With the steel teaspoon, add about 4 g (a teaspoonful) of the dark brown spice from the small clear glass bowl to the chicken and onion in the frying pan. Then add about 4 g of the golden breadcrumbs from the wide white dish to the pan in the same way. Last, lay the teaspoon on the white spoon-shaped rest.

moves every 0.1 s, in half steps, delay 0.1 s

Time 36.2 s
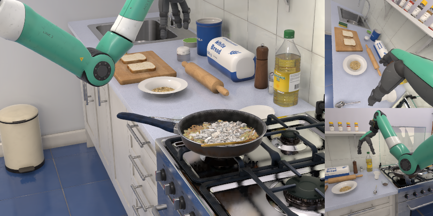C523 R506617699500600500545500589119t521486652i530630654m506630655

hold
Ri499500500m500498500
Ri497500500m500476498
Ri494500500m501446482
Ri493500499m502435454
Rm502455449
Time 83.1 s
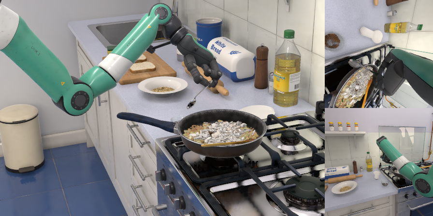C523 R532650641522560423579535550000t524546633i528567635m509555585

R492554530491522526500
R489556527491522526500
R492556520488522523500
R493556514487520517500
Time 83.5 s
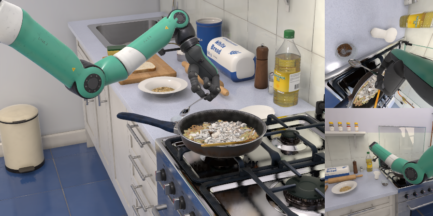C523 R529664648493553415577557529000t524546633i528567635m509555585

R493550507490516510500
R496544501491512508500
R500536498497506507500
R502528498503502505500
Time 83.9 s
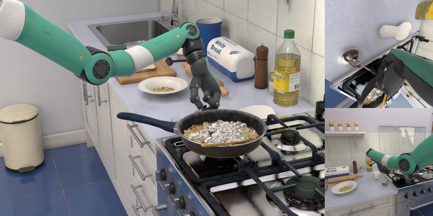C523 R527672648481545413575564517000t524546633i528567635m509555585

R504524501506500507500
R507522505506498511500
R508516509507498513500
R506510511506500511500
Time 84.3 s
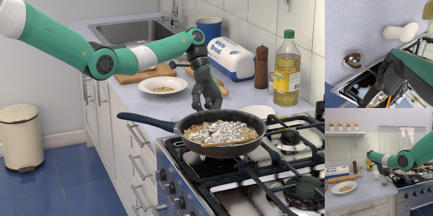C523 R528678649478547414570569519000t524546633i528567635m509555585

R505506513506500507500
R505502513
R507498513
R507496513
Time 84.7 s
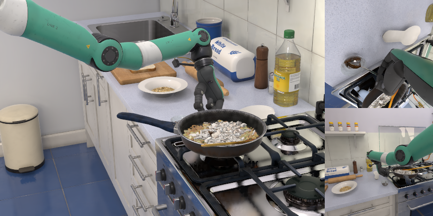C523 R529679652476548416567571521000t524546633i528567635m509555585

R506496509504498497500
R506496509505496495500
R502494508507494493500
R498492509508492490500
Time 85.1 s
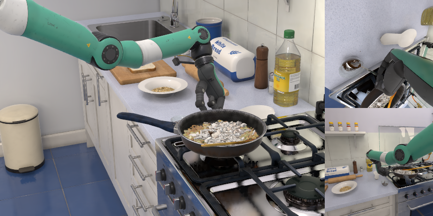C523 R531678654479551417568569525000t524546633i528567635m509555585

R495490505512488487500
R495488505516486487500
R495488505516484487500
R496488503516482487500
